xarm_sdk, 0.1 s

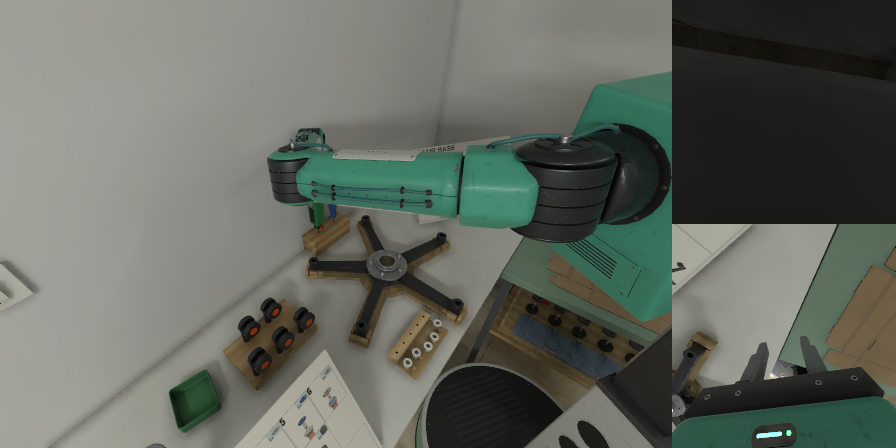R 452 -207 167, 0 0 -100, -45 -89 0, 47. L 683 446 237, 0 0 -100, 50 -87 1, 59. Base. Camera -168 610 852, 74 -19 -65, -30 -95 -5
right.set_servo_cartesian([452.0, -207.1, 167.1, 179.7, 0.0, -27.0])
right.set_gripper_position(365)
left.set_servo_cartesian([683.1, 446.2, 237.1, 179.7, -0.1, 29.7])
left.set_gripper_position(453)
base.move(0.0, 0.0, 0.0)

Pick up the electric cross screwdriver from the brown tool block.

right.set_servo_cartesian([452.2, -207.1, 167.0, 179.7, 0.1, -27.0])
left.set_servo_cartesian([684.3, 445.6, 195.7, 180.1, -0.3, 29.7])
